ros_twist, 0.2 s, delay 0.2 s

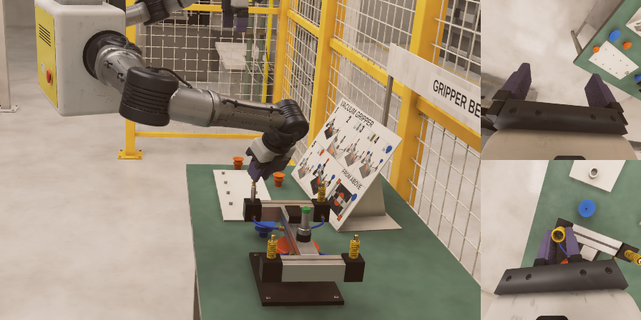R 294 -526 207, -9 49 -86, 99 17 -1, 19. L 596 245 428, 0 0 -100, 0 -100 0, 94. Camera -401 -1733 740, 44 83 -34, 89 -45 6

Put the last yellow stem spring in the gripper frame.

right_twist: {linear: {x: 0.000, y: 0.000, z: -0.022}, angular: {x: 0.00, y: 0.00, z: 0.00}}
right_gripper: {position: 0.000}
left_twist: {linear: {x: 0.000, y: 0.000, z: 0.000}, angular: {x: 0.00, y: 0.00, z: 0.00}}
left_gripper: {position: 0.094}
